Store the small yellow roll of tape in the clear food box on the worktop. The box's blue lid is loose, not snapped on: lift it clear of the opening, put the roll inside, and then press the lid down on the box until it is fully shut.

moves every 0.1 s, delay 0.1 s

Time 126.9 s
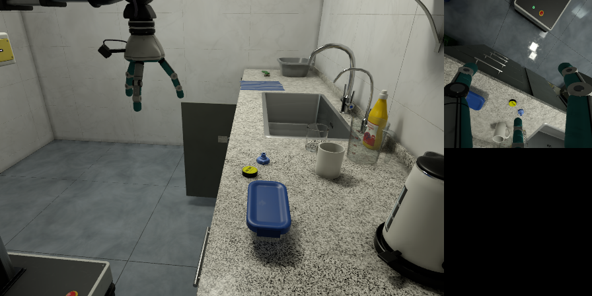C524 R455546433500600500511500599142t500418647i571541647m429541647e430485434

hold
R502500499500502498500
R506500496499505495500
R510499493499508491500
R514498491499510487500
R515496490499512485500
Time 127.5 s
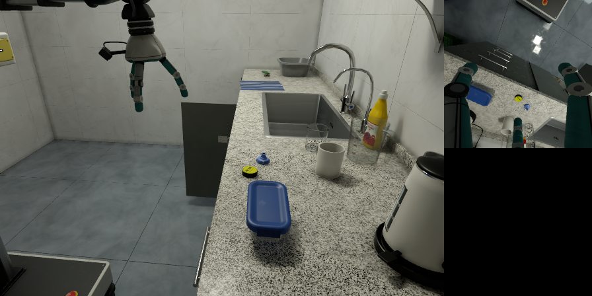C524 R459546430512599498521499598142t500418647i571541647m429541647e426485433

R516494489500513485500
R517493488500513485500
R517492488501513485500
R517490489502513486500
R518489489502513486500
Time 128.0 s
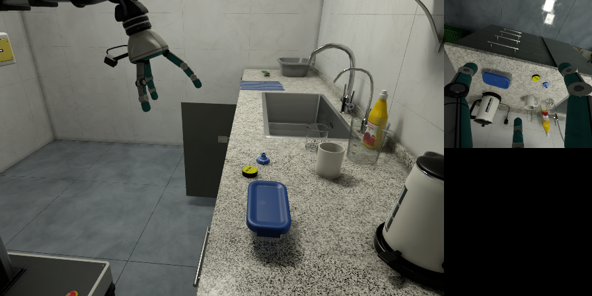C524 R469542424537593494543489590142t500418647i571541647m429541647e421485430

R519488487503513486500
R519488487504513486500
R521488486505514487500
R522488486506514488500
R523489486507514489500
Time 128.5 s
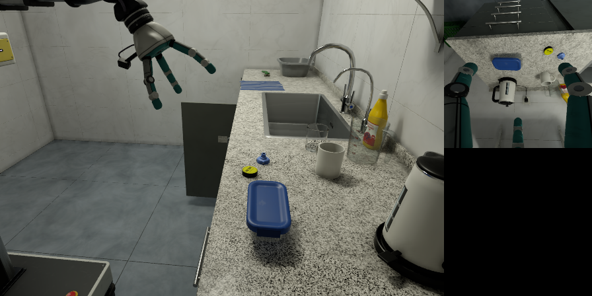C524 R480535417556582489559470575142t500418647i571541647m429541647e421485426

R524491485508514491500
R525493484509515492500
R527495483510515494500
R527496484510515494500
R527496484511515494500
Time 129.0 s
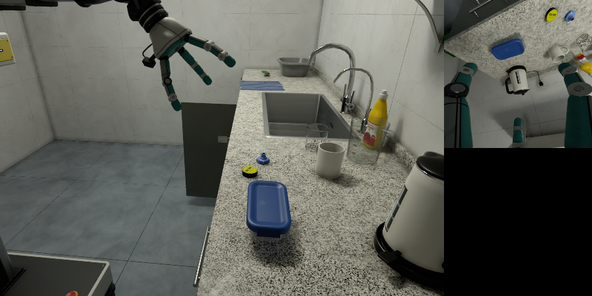C524 R495531408563576486571450549142t500418647i571541647m429541647e431485421

R526496484511515494500
R526496483511515494500
R526496483512514494500
R526496484512514494500
R524496485511513495500
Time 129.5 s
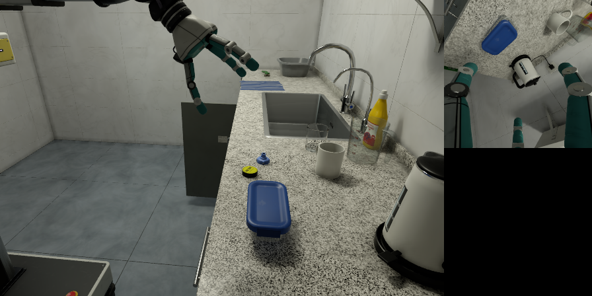C524 R509529400567573484574435516142t500418647i571541647m429541647e443485414

R522497486510511495500
R517497488508509496500
R512498492505507497500
R507498496503504498500
hold
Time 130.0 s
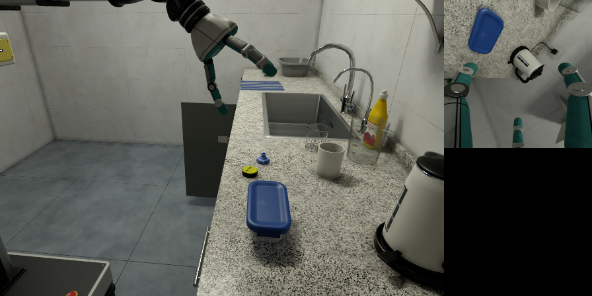C524 R517528394569571483571430496142t500418647i571541647m429541647e450485409

hold
hold
hold
R500502500
R500506500e500506500
R500512500e500512500
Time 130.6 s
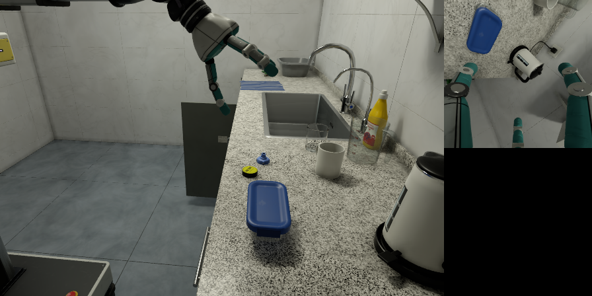C524 R517528394569570483571430496142t500418647i571541647m429541647e450486409

R500518500e500518500
R500524500e502521499
R500528500e503523499
R500529500e504522499
R500528500e503522499
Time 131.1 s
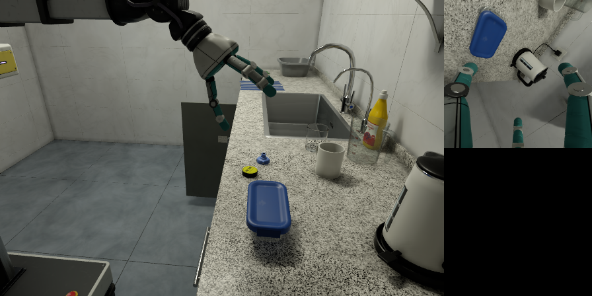C524 R517540394568572484572431496142t500418647i571541647m429541647e451497409

R500526500e501522500
R500526500e501522500
R500526500e501522500
R500525500e500522500
R500525500e501522500
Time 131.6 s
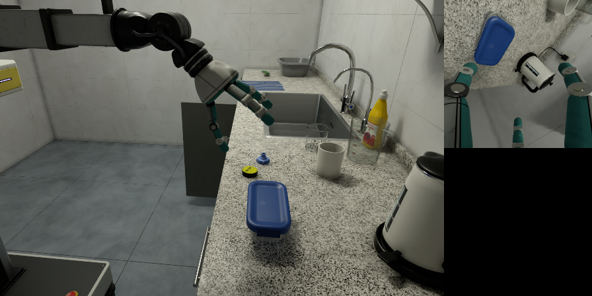C524 R517552394568572484572431496142t500418647i571541647m429541647e451509409

R500526500e501522500
R500527500e501522499
R500526500e501522500
R500526500e501522500
R500524500e500522500
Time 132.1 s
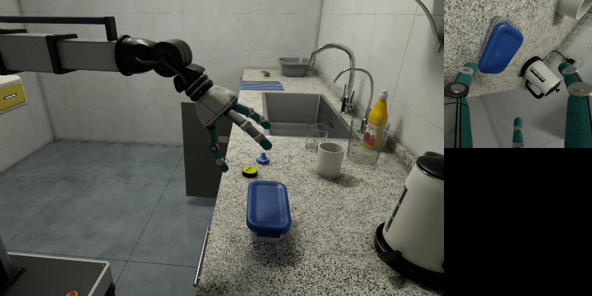C524 R517565394568572484572431496142t500418647i571541647m429541647e451522409

R500519500e497522501
R500513500e498515500
hold
hold
hold
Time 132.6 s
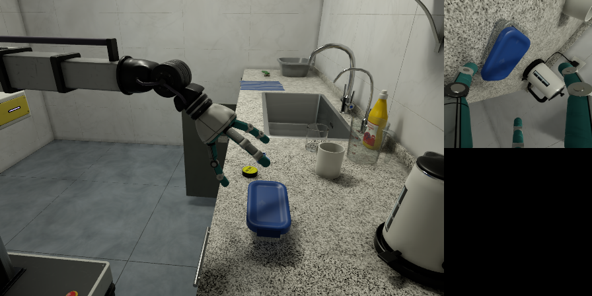C524 R517572394569570483571430496142t500418647i571541647m429541647e450528409

hold
hold
R503506499502500504500
R507513499503499509500
R511519497504499513500
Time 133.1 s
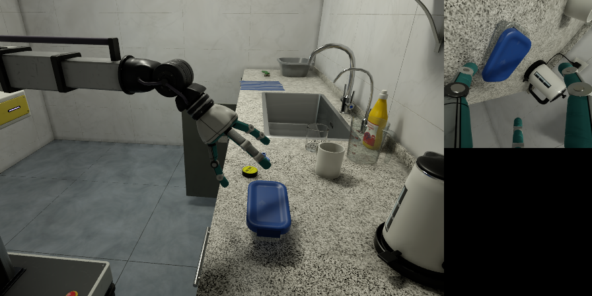C524 R519574394565575485575434495142t500418647i571541647m429541647e454528408

R513521497506499516500
R514521497506499518500
R514520496506499519500
R514517496506500519500
R514514496507500518500
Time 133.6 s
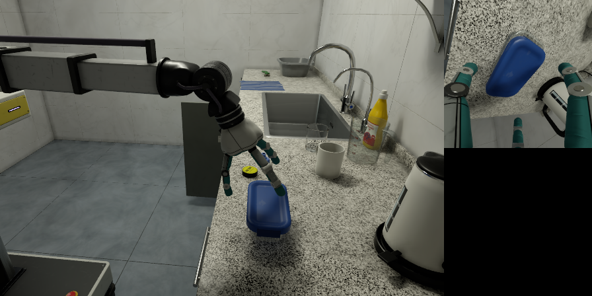C524 R525585393537593495592462490142t500418647i571541647m429541647e477528401

R514511497507499518500
R514508497506499518500
R513506497506499516500
R511503497505499514500
R508501497504499511500
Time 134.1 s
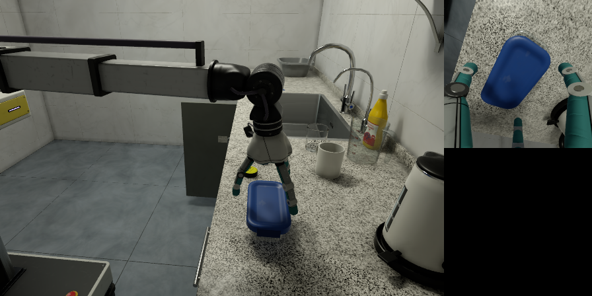C524 R531589391508600506599493489142t500418647i571541647m429541647e501528393

R506500498502500507500
R502500499501500504500
R500500500
hold
hold
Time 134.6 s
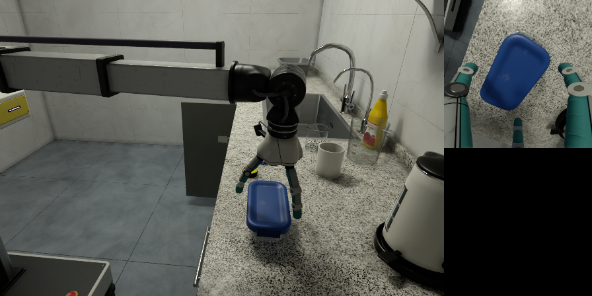C524 R532589391500600508599500490142t500418647i571541647m429541647e507528391

R501500500501500501500
R502500500
R502500499501501502500
hold
R501500500501500501500
hold
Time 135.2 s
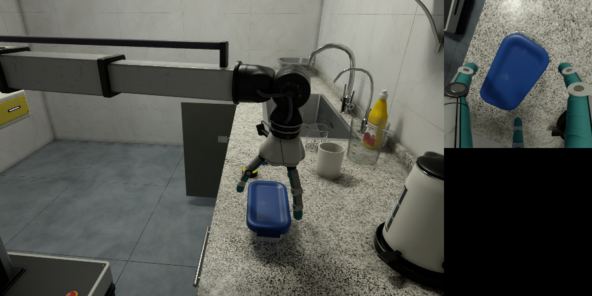C524 R533589391498600510599503489142t500418647i571541647m429541647e509528390

hold
hold
R500502500
R500509500e499509500
R500517500e499517500
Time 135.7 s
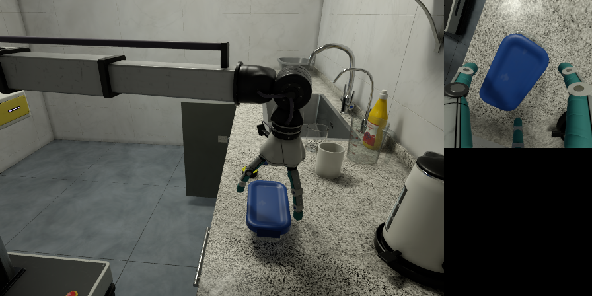C524 R533591391498599510599503489142t500418647i571541647m429541647e510530390

R500521500e499521500
R500519500e499519500
R500512500e499512500
hold
hold
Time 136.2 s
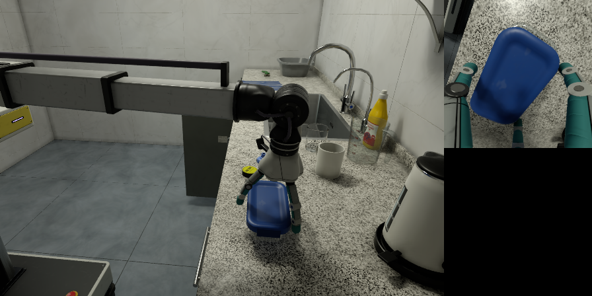C524 R533599391498599510599503489142t500418647i571541647m429541647e510537390

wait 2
Rt500502500i499499500m501499500
Rt500505500i496498500m504498500
Rt500508500i493496500m507496500
Rt500510500i491495500m509495500
Rt500510500i491495500m509495500
Rt500508500i491495500m509495500
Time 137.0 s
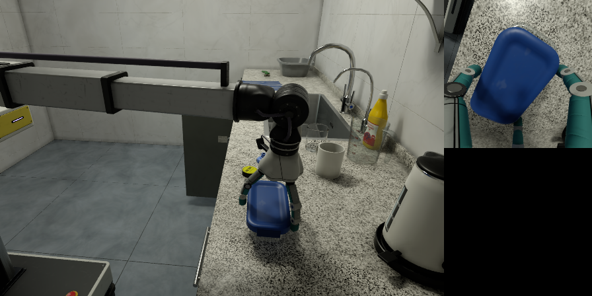C524 R533598391498599510599503489128t500428647i562536647m438536647e510537390

Rt500498501i499499501m501499501
Rt500500502i494496502m506496502
Rt500502502m507496502
Rt500506501i491495501m509495501
Ri492496501m508496501
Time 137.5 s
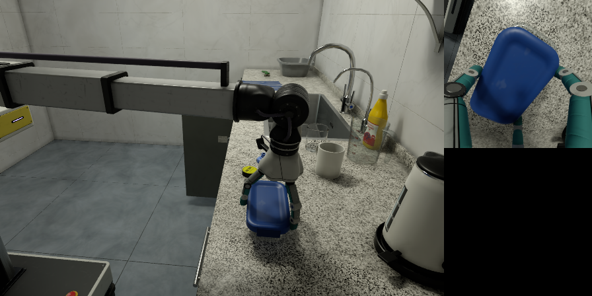C524 R533598391498599510599503489125t500428647i561535647m439535647e510537390

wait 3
R500495500m507495501e499495500
R500487500e499487500
R500481500e499481500
R500481500e499481500
R500487500e499487500
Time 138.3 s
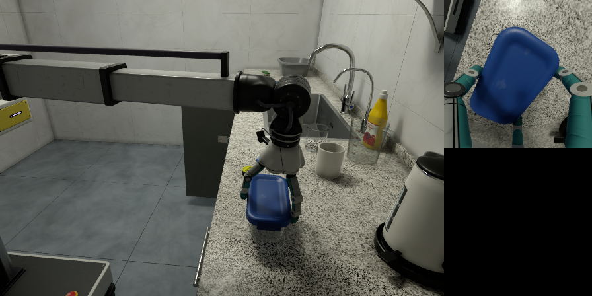C524 R533592391498599510599503489125t500428647i560535647m439534647e510531390

Ri493495501
hold
hold
hold
R498500489499500500500
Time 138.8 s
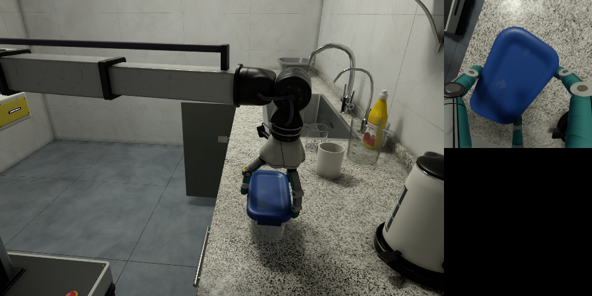C524 R533591391498599510599503489125t500428647i560534647m439534647e510529390

R497500478498500500500
R495500466497500500500
R494501459496500500500
R493500455495500500500
R494500455495500501500
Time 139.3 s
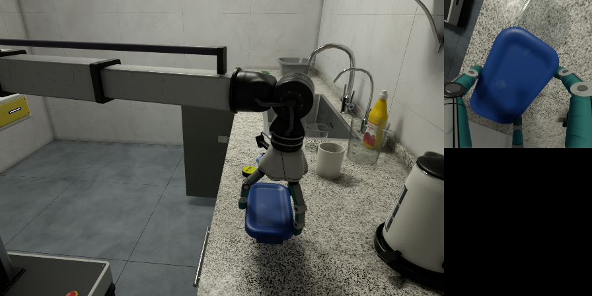C524 R530591373498600504599503489125t500428647i560534647m439534647e507529377

R494500455495500501500i494494502
R494501456496499500500
R494500460496499500500
R495499466496500500500
R496500474
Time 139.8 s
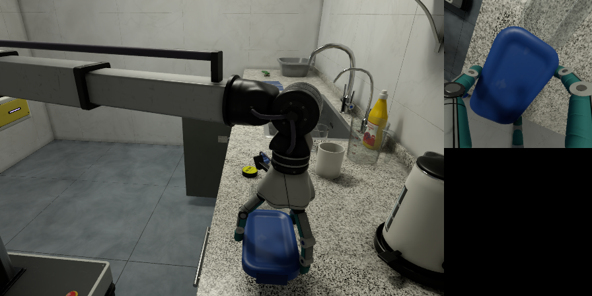C524 R528591351497600497599502490125t500427647i561533647m440534647e505529361

R497500482498500500500
R498500490
Rt500505501i493496501m506494502
R500500500
hold
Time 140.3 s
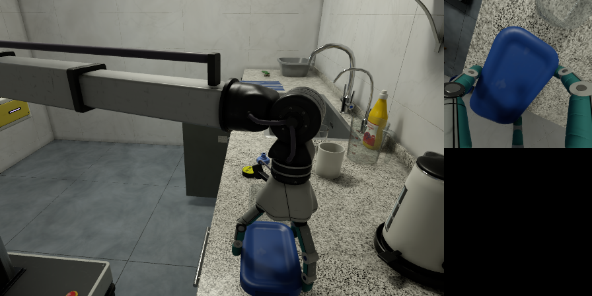C524 R527591345497600495599502490125t500427647i561533647m439533647e505529357

hold
hold
R500502500
R500508500e501508500
R500516500e501516500
R500524500e501521499
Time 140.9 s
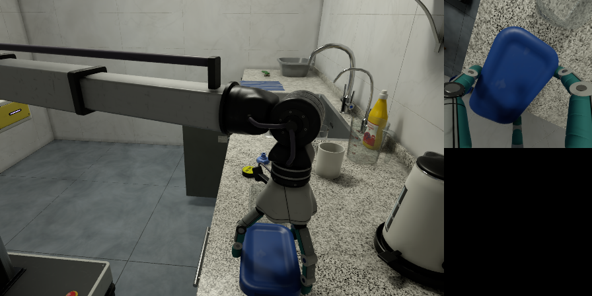C524 R527594346497600495599502490125t500427647i561534647m439533647e505533357

R500528500e501523499
R500528500e501523499
R500529500e501522499
R500528500i495495501e501522499
R500524500e501522500
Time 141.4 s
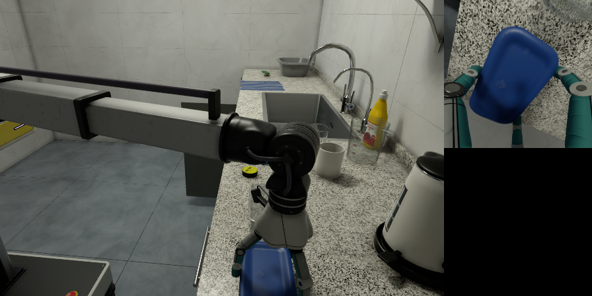C524 R527607346497600495599502490125t500427647i561533647m439533647e505545357

R500516500e501516500
hold
hold
hold
hold
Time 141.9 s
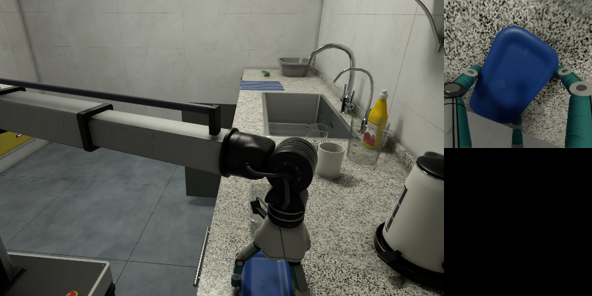C524 R527611346497600495599502490126t500427647i561533647m439533647e505549357

Rt500504501i496496501m505497501
Rt500501500i498499500m502499500
Rt500499500i500501500m499500500
Ri501501500m499500500
Rt500499500m499500500
Ri501500500m499501500
Rt500497500i503501500m497501500
Rt500495500i505504500m495504500
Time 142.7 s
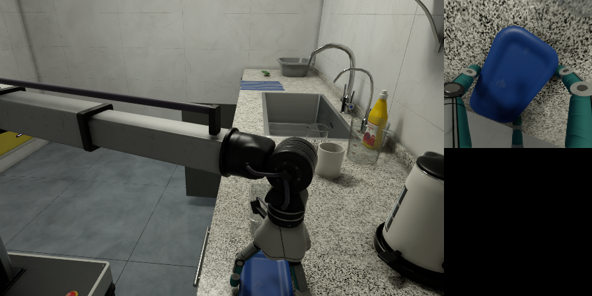C524 R527611346497600495599502490133t500423647i564535647m436535647e505549357

Rt500497500i505504500m495504500
Ri503503500
Ri501502500m499502500
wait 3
R500498500
R500492500e501492500
R500483500e501484500
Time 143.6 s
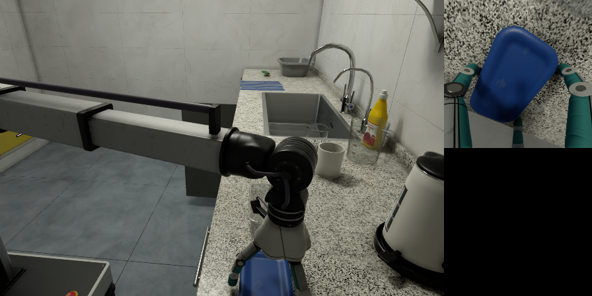C524 R527610346497600495599502490142t500421647i568539647m432539647e505548357

R500475500e501478500
R500471500e501477500
R500471500e501477500
R500471500e501478500
R500474500e501478500
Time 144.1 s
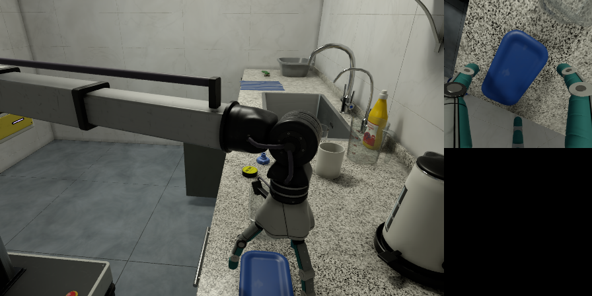C524 R527597345497600495599502490142t500421647i568539647m432539647e505536357

R500480500e500480499
hold
hold
R500501500
hold
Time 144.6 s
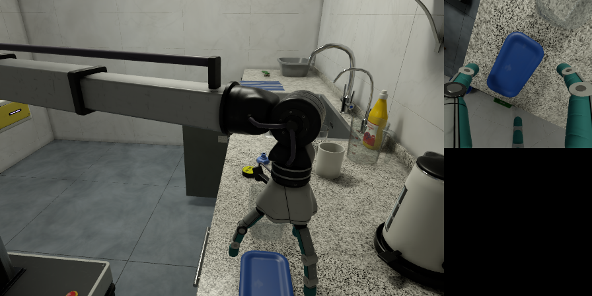C524 R527592346497600495599502490142t500421647i568539647m432539647e505531357

hold
R499500506499498497500t500503500i498499500m501499500
R499500512497497492500t500506500i495497500m504498500
R498498520496495488500t500509500i493496500m507496500
R498496524495493486500t500510500i492495500m509495500
R497493527494492484500t500509500i491495500m509495500
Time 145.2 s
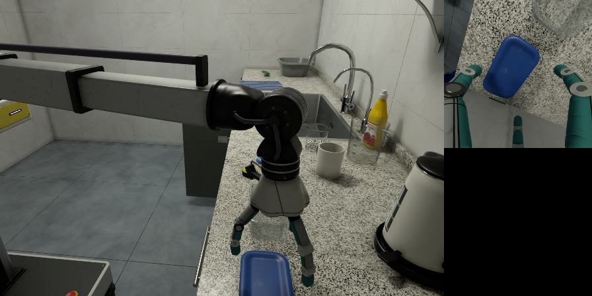C524 R527592351510599491599489496128t500428647i562536647m437536647e495531367

R497491529494492484500t500506500i491495500m509495500
R497489530494492484500t500505500i490495500m509495500
R498488532494492485500t500505500i490495500m509495500
R498486535494491485500t500506500i490494500m509495500
R498485536494490485500t500507500i490494500m509495500
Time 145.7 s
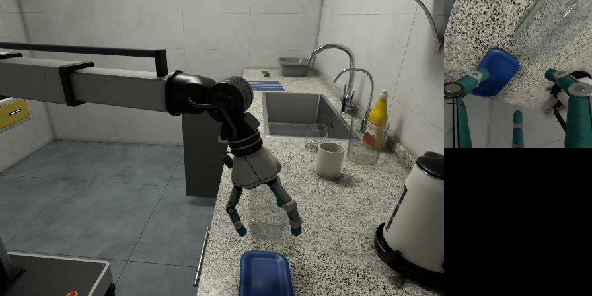C524 R526586367540590484592462513100t500439647i548528647m451528647e476531386

R498484540493489486500t500508500i491495500m510495500
R497483544493489487500t500508500i496498500m504498500
R498485548493488489500t500508500i497498500m504498500
R498486550493488491500t500508500m503498500
R499489551493488493500t500500499i496497499m504497499
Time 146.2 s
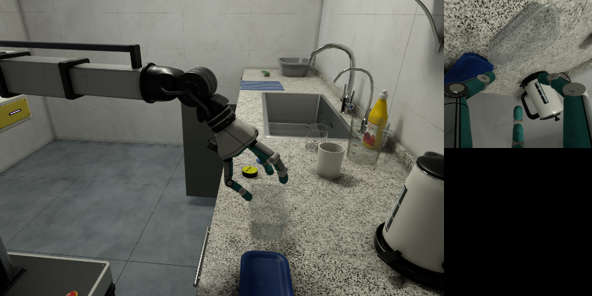C524 R525578391563576485575445537078t500451647i539523647m460523647e461531407

R498492552493488496500t500503499i492495498m509495498
R498495552493488498500t500503500i500500499m500500499
R499497552493489499500t500504500i499499500m502499500
R499498553492489500500i504502501m496502501
R499498553492489500500
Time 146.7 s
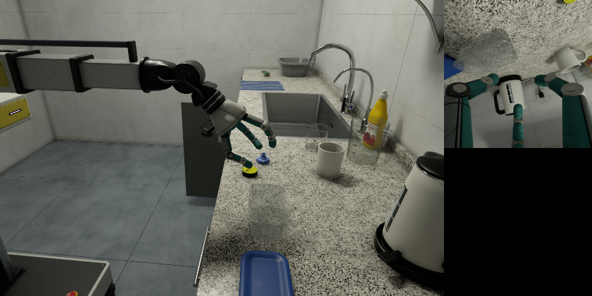C524 R525574419570571489562448559068t500456646i536520646m465521646e456531430

R499498553491489500500
R499498551491490500500i501501500
R499498547491491500500
R498498541492492500500
R499499531494494500500
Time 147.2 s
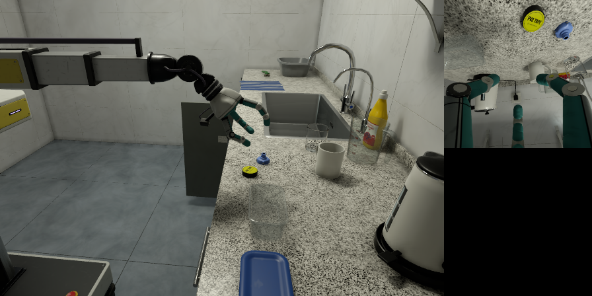C524 R524573446572569490549459577072t500456646i538522646m462522647e454531451

R500499521496496500500
R500499511498498500500
hold
hold
hold
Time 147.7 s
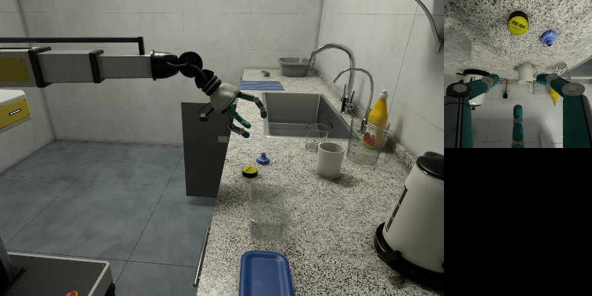C524 R524573454572568490545464581072t500456646i538522646m462522647e454531457

hold
R500501499
R500504499e500504499
R500510500e500511500
R500518500e500517500
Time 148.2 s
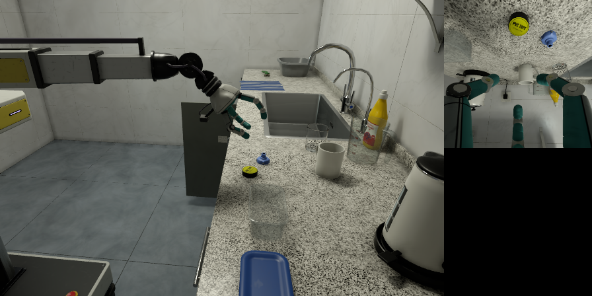C524 R524575454572568490545464581072t500456646i538522646m462522647e454533456

R500525500e502521500
R500529500e503523500
R500528500e503522500
R500526500e501522500
R500526500e501522500
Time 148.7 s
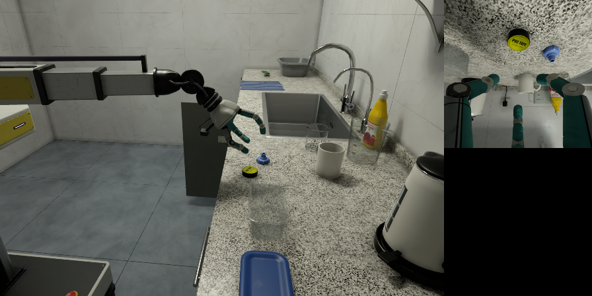C524 R523588454571570490546464581072t500456646i538522646m462522647e455545456

R500525500e500522500
R500526500e501522500
R500525500e500522500
R500523500e499522500
R500517500e497521500
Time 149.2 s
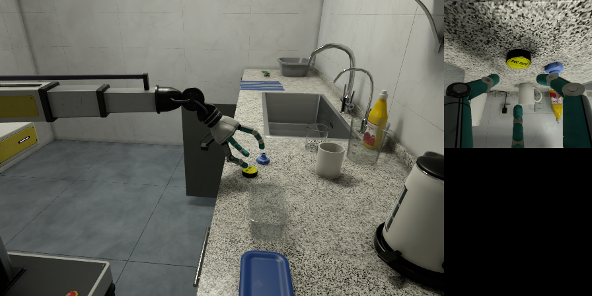C524 R524600454571569490546464581072t500456646i538522646m462522647e455557456

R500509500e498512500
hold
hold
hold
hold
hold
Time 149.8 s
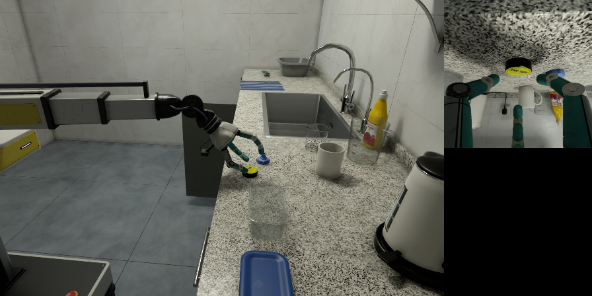C524 R524602454572568490545464581072t500456646i538522646m462522647e454560456

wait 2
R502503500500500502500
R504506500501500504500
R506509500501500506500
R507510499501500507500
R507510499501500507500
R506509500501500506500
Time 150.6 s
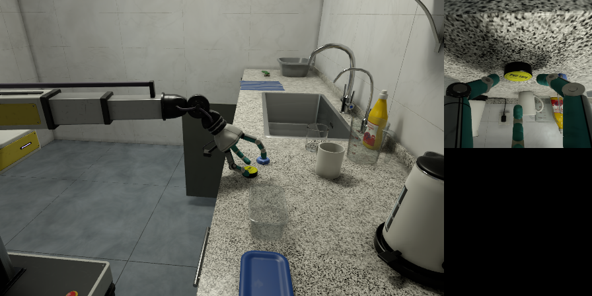C524 R526606453566575491549467581072t500456646i538522646m462522647e462560456

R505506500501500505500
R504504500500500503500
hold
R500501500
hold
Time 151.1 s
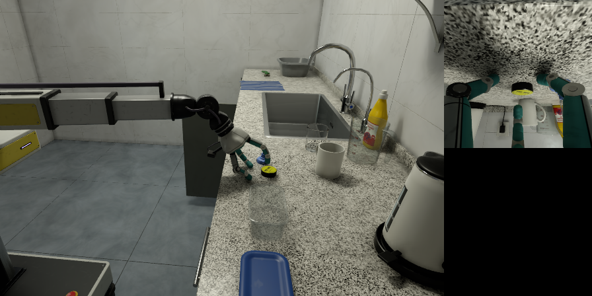C524 R528609454561579492551469581072t500456646i538522646m462522647e465560455

hold
R500499500
R500496500t500500501e501495499
R500489500e501488499
R500481500e500482499
R500475500e498478500
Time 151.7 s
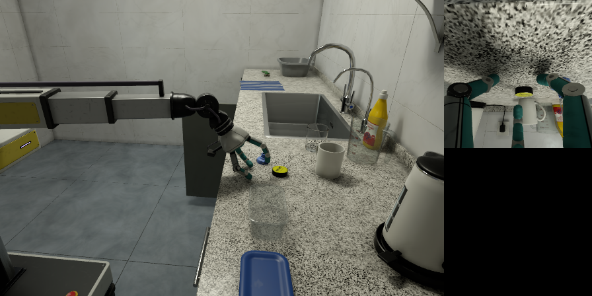C524 R528606453561579492551469581072t500456647i538522646m462522647e465556455

R500470500e496477500
R500471500e497478500
R500473500e499478500
R500475500e500478500
R500474500e500478500
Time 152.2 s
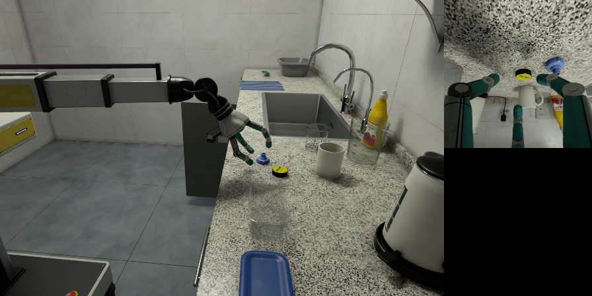C524 R528593453562578491550469581072t500456647i538522646m462522647e464544455

R500475500e500478499
R500475500e500478499
R500479500e502478499
R500486500e503483499
Re502493499
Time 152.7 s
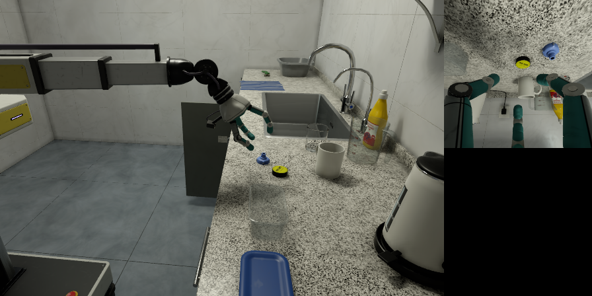C524 R528581453561579492551469581072t500456647i538522646m462522647e465532455

R500500500
hold
hold
R502500500501496500500
R505500500501491500500
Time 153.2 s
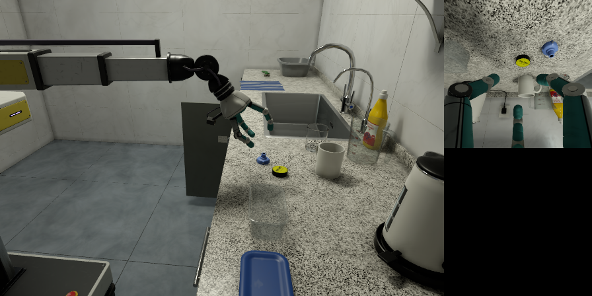C524 R528581454561579492550469581072t500456647i538522646m462522647e465532455

R508499498501487500500
R510498498501485499500
R510497498501483499500
R510496499501483498500
R510495499502483497500
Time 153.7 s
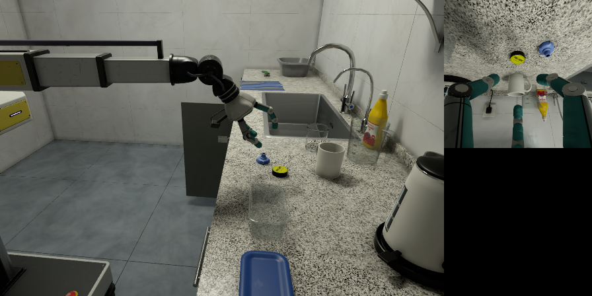C524 R532580453562578510527467591072t500456647i538522646m462522647e470532445

R510495499502483496500
R511494498501484495500
R511493499501484494500
R509492499501485494500
R508493499501488495500
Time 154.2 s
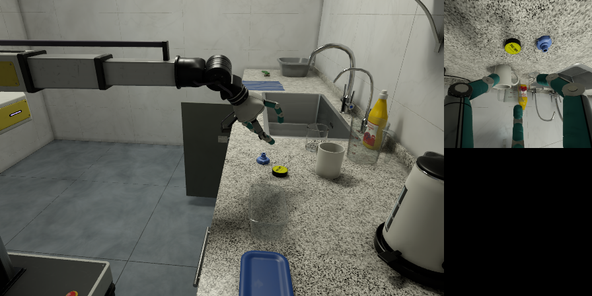C524 R538577454562572531496464593072t500456647i538522646m462522647e475532434

R506494500501491496500
R504495500500494497500
R502497499500497498500
hold
hold
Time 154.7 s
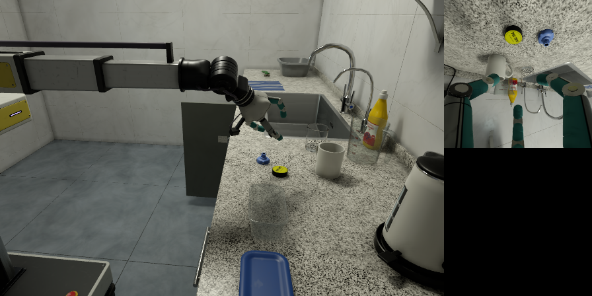C524 R540574454562568539482464591072t500456647i538522646m462522647e477532430

hold
R500501500
R500507500e501506500
R500515500e500515500
R500522500e501521500
R500527500e502522501
